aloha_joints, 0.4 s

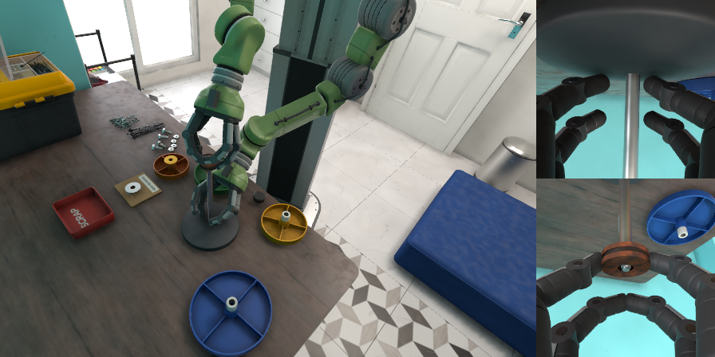R joints -26 -10 38 88 137 99 79, 562 -20 241, 59 5 -80, -8 100 0, 29, tips 20 -22 145, 18 23 145, -18 5 138, -18 -4 138. L joints -37 0 4 69 116 37 149, 553 -27 46, 84 -9 -54, 10 99 -1, 27, tips 18 22 145, 18 -21 144, -18 -25 146, -18 25 146. Torso joints 800. Base. Camera 932 227 632, -69 -21 -69, -40 91 12
[-0.651, 0.005, 0.070, 1.204, 2.017, 0.650, 2.608, 0.22, 0.018, 0.022, 0.145, 0.018, -0.021, 0.144, -0.018, -0.025, 0.146, -0.018, 0.025, 0.146, -0.458, -0.171, 0.671, 1.530, 2.395, 1.722, 1.382, 0.23, 0.020, -0.022, 0.145, 0.018, 0.023, 0.145, -0.018, 0.005, 0.138, -0.018, -0.004, 0.138, 0.800, 0.000, 0.000, 0.000]

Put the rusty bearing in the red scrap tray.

[-0.643, 0.022, 0.049, 1.172, 2.004, 0.622, 2.639, 0.28, 0.019, 0.026, 0.147, 0.018, -0.025, 0.146, -0.018, -0.026, 0.146, -0.018, 0.025, 0.146, -0.536, -0.106, 0.668, 1.460, 2.159, 1.847, 1.625, 0.11, 0.019, 0.022, 0.116, 0.018, -0.036, 0.095, -0.018, -0.032, 0.106, -0.018, 0.033, 0.106, 0.799, 0.000, 0.000, 0.000]
